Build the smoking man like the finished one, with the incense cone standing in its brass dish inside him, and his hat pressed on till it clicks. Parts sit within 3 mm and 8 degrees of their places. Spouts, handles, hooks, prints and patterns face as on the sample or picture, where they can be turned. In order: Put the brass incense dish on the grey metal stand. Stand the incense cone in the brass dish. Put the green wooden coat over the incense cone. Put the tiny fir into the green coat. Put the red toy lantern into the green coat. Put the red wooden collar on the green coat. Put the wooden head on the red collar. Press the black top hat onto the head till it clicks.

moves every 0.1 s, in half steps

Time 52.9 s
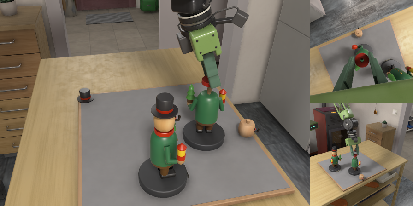C535 R534588389533594504510500401036e439445354

R500512502
R500508500
R500504500
hold
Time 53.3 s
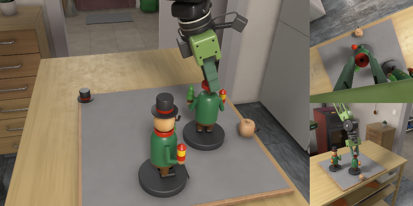C535 R534589389533594504511501401036e440446355

hold
R500510500
R500522500
R500524500
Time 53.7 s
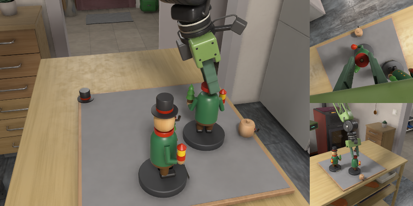C535 R534592389533594504511501401036e440447355

R500518500
hold
R500502500500500500510
R500500500500500500508
